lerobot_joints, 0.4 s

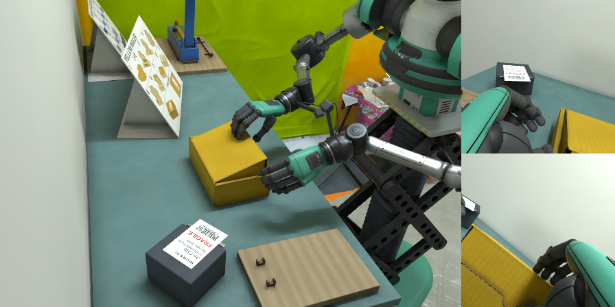R joints 40 38 -67 115 -22 -54 75, 528 -21 99, 59 16 -79, 76 20 61, 41, tips 14 22 124, 21 78 125, 4 77 125, -13 75 122, -27 76 109. L joints 30 54 -55 122 -13 -57 131, 528 141 103, 58 -51 -63, -75 -63 -18, 26, tips 15 -27 124, 21 -68 126, 4 -67 125, -12 -67 122, -28 -69 109. Torso joints 284. Base. Camera 866 865 689, -26 -79 -56, -96 29 4
{"right_j1.pos": 39.8, "right_j2.pos": 38.1, "right_j3.pos": -66.8, "right_j4.pos": 114.5, "right_j5.pos": -22.2, "right_j6.pos": -53.9, "right_j7.pos": 75.0, "right_grip.pos": 42, "right_thumb_x.pos": 14.1, "right_thumb_y.pos": 21.7, "right_thumb_z.pos": 124.0, "right_index_x.pos": 20.8, "right_index_y.pos": 77.7, "right_index_z.pos": 125.2, "right_middle_x.pos": 3.9, "right_middle_y.pos": 77.0, "right_middle_z.pos": 125.1, "right_ring_x.pos": -12.6, "right_ring_y.pos": 75.1, "right_ring_z.pos": 121.5, "right_little_x.pos": -27.5, "right_little_y.pos": 75.7, "right_little_z.pos": 109.3, "left_j1.pos": 29.8, "left_j2.pos": 54.1, "left_j3.pos": -54.7, "left_j4.pos": 121.5, "left_j5.pos": -12.7, "left_j6.pos": -57.0, "left_j7.pos": 131.2, "left_grip.pos": 27, "left_thumb_x.pos": 15.4, "left_thumb_y.pos": -26.8, "left_thumb_z.pos": 124.3, "left_index_x.pos": 20.7, "left_index_y.pos": -67.6, "left_index_z.pos": 125.8, "left_middle_x.pos": 4.3, "left_middle_y.pos": -67.0, "left_middle_z.pos": 125.4, "left_ring_x.pos": -12.1, "left_ring_y.pos": -67.5, "left_ring_z.pos": 121.5, "left_little_x.pos": -27.8, "left_little_y.pos": -69.3, "left_little_z.pos": 109.1, "t1.pos": 283.7, "forward.pos": 0.0, "left.pos": 0.0, "turn_left.pos": 0.0}

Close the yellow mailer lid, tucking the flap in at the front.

{"right_j1.pos": 45.2, "right_j2.pos": 36.5, "right_j3.pos": -66.2, "right_j4.pos": 114.4, "right_j5.pos": -2.0, "right_j6.pos": -61.5, "right_j7.pos": 64.8, "right_grip.pos": 50, "right_thumb_x.pos": 14.1, "right_thumb_y.pos": 16.7, "right_thumb_z.pos": 124.0, "right_index_x.pos": 20.9, "right_index_y.pos": 80.7, "right_index_z.pos": 125.2, "right_middle_x.pos": 3.9, "right_middle_y.pos": 80.2, "right_middle_z.pos": 125.0, "right_ring_x.pos": -12.7, "right_ring_y.pos": 79.0, "right_ring_z.pos": 121.5, "right_little_x.pos": -27.5, "right_little_y.pos": 78.3, "right_little_z.pos": 109.3, "left_j1.pos": 29.8, "left_j2.pos": 54.1, "left_j3.pos": -54.7, "left_j4.pos": 121.5, "left_j5.pos": -12.7, "left_j6.pos": -57.0, "left_j7.pos": 131.1, "left_grip.pos": 27, "left_thumb_x.pos": 15.9, "left_thumb_y.pos": -27.2, "left_thumb_z.pos": 124.4, "left_index_x.pos": 20.7, "left_index_y.pos": -67.5, "left_index_z.pos": 125.7, "left_middle_x.pos": 4.3, "left_middle_y.pos": -67.0, "left_middle_z.pos": 125.4, "left_ring_x.pos": -12.1, "left_ring_y.pos": -67.1, "left_ring_z.pos": 121.4, "left_little_x.pos": -27.8, "left_little_y.pos": -69.4, "left_little_z.pos": 109.1, "t1.pos": 283.6, "forward.pos": 0.0, "left.pos": 0.0, "turn_left.pos": 0.0}
